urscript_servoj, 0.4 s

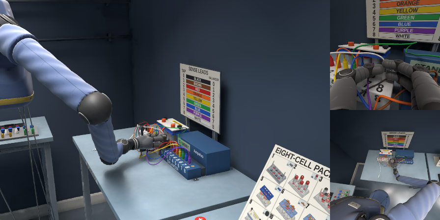R joints 48 51 -111 101 62 -20 145, 785 -254 85, 96 27 -6, 27 -96 0, 0, tips 0 -13 159, 15 3 157, -15 12 160. Torso joints 930. Base. Camera 88 -1854 690, 39 89 -25, 91 -41 -2
servoj([0.8439, 0.8988, -1.9421, 1.7615, 1.0848, -0.3567, 2.5344])
rq_move(255)
set_thumb([0.000, -0.013, 0.159])
set_index([0.015, 0.003, 0.157])
set_middle([-0.015, 0.012, 0.160])
set_torso([0.930])
set_base([0.000, 0.000, 0.0000])

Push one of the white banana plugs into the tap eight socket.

servoj([0.8421, 0.8998, -1.9402, 1.7651, 1.0878, -0.3552, 2.5309])
rq_move(209)
set_thumb([0.000, -0.027, 0.158])
set_index([0.015, 0.022, 0.160])
set_middle([-0.015, 0.024, 0.160])
